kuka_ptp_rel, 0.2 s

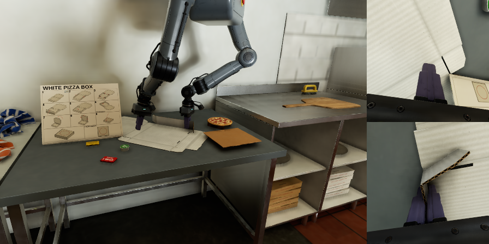R joints -30 3 -24 92 19 -62 6, 177 -132 19, 0 0 -100, 0 100 0, 7. L joints 8 13 -53 77 0 -74 15, 370 92 54, 17 18 -97, 60 76 25, 0. Torso joints 682. Base. Camera -278 1043 461, 36 -88 -31, -92 -39 2

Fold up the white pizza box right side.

R: GRIP(0.0)
L: PTP_REL {A1 4.55, A2 -0.74, A3 -0.70, A4 -6.29, A5 -2.76, A6 3.56, A7 -3.78}
